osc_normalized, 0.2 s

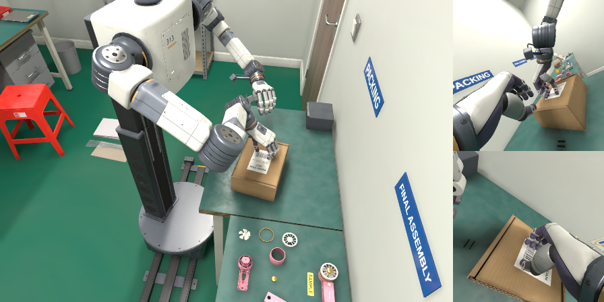R 421 70 99, 3 0 -100, 100 7 3, 36, tips 13 21 124, 21 72 125, 4 73 125, -13 73 122, -28 75 109. L 359 208 168, 41 -60 -69, -38 57 -73, 16, tips 15 -31 124, 21 -62 125, 4 -63 125, -12 -63 122, -27 -65 110. Base. Camera 600 -735 965, -26 63 -73, 92 39 1

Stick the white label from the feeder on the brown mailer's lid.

[0.002, -0.003, 0.005, 0.000, 0.000, 0.000, 0.08, 0.007, -0.043, -0.003, -0.001, 0.047, -0.002, 0.000, 0.036, 0.000, 0.000, 0.038, 0.000, 0.000, 0.038, 0.000, 0.000, 0.000, 0.000, 0.000, 0.000, 0.000, 0.48, -0.001, 0.044, 0.000, 0.000, -0.050, 0.000, 0.000, -0.042, 0.000, 0.000, -0.054, 0.001, 0.000, -0.049, 0.000, 0.000, 0.000, 0.000]
